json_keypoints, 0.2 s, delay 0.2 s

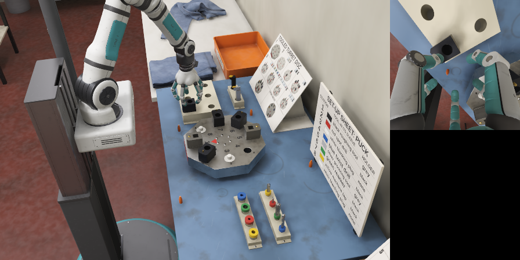R 400 278 147, 0 -1 -100, 9 -100 1, 78, tips 0 -47 147, 45 -15 147, 28 38 147, -27 38 146, -45 -15 147. Base. Camera 278 -1206 1192, 7 77 -64, 99 -14 -6
{"arm": {"points": [400.3, 279.0, 266.8, 396.0, 327.1, 146.5, 404.6, 229.3, 147.2], "thumb": [0.0, -47.3, 147.1], "index": [44.9, -14.8, 147.0], "middle": [27.8, 37.9, 146.5], "ring": [-27.4, 37.9, 146.5], "little": [-45.0, -14.6, 146.6]}, "base": [0.0, 0.0, 0.000]}

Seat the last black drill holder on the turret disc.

{"arm": {"points": [398.7, 319.6, 216.3, 398.2, 369.3, 96.4, 399.1, 270.4, 96.2], "thumb": [0.0, -46.8, 146.8], "index": [45.1, -14.9, 147.0], "middle": [28.4, 38.8, 146.5], "ring": [-27.7, 38.1, 146.5], "little": [-45.0, -14.8, 146.5]}}
